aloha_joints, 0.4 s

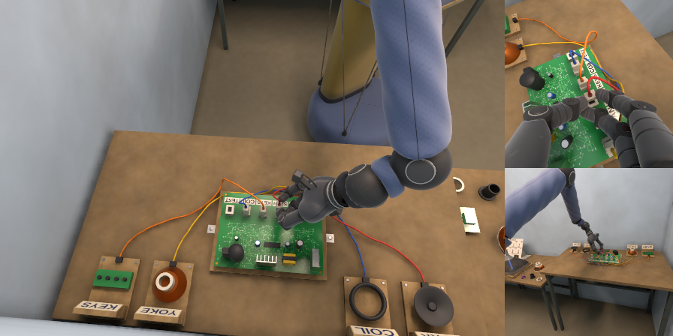R joints -39 136 -9 87 -67 24 -15, 550 -890 96, -38 -35 -85, -50 86 -13, 0, tips 0 -12 175, 15 19 179, -15 -4 172. Torso joints 605. Base. Camera 770 -1082 855, -42 21 -89, 48 88 -2
[-0.680, 2.365, -0.161, 1.514, -1.170, 0.427, -0.269, 0.00, 0.000, -0.012, 0.175, 0.015, 0.019, 0.179, -0.015, -0.004, 0.172, 0.605, 0.000, 0.000, 0.000]

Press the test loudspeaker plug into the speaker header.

[-0.674, 2.362, -0.165, 1.521, -1.159, 0.422, -0.271, 0.00, 0.000, 0.002, 0.168, 0.015, 0.000, 0.172, -0.015, -0.003, 0.173, 0.605, 0.000, 0.000, 0.000]
